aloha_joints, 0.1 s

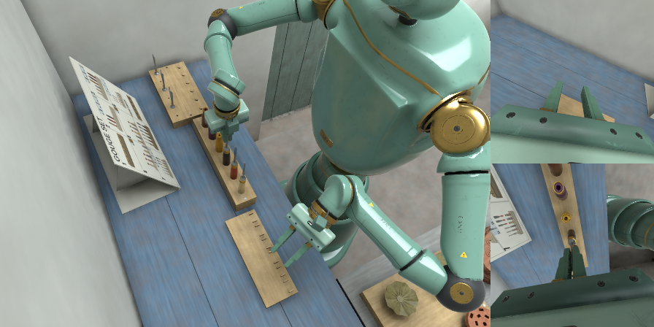R joints 66 34 -69 113 115 -128 28, 408 -130 949, -2 0 -100, -100 1 2, 4. L joints 45 55 -72 138 37 -113 -54, 439 246 964, 78 19 -60, 24 -97 1, 36. Torso joints 360. Base. Camera 688 425 1814, -28 -45 -85, -89 45 6
[0.782, 0.966, -1.253, 2.414, 0.645, -1.980, -0.944, 0.33, 1.145, 0.589, -1.209, 1.966, 2.002, -2.231, 0.494, 0.04, 0.360, 0.000, 0.000, 0.000]

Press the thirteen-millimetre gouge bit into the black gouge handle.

[0.782, 0.966, -1.253, 2.414, 0.645, -1.980, -0.944, 0.33, 1.158, 0.590, -1.214, 1.967, 2.018, -2.236, 0.502, 0.00, 0.361, 0.000, 0.000, 0.000]
